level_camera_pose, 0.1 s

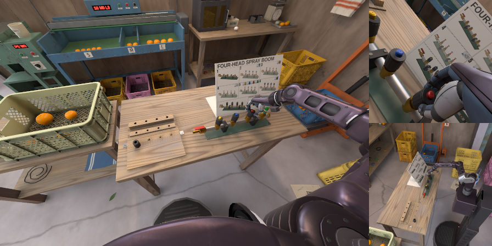R 347 465 434, 0 100 -1, -53 1 85, 23, tips 12 21 104, 20 58 105, 5 56 106, -8 34 54, -18 33 49. Base. Head -9 52. Camera 570, 0 79 61, 100 0 0
R587616359500600499447501585023t500500500i500500500m500500500r500500500l500500500 B500500500 E500500

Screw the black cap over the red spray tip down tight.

R587616359500600500479500598007t502519494i499490497m500489495r500500498l501500499
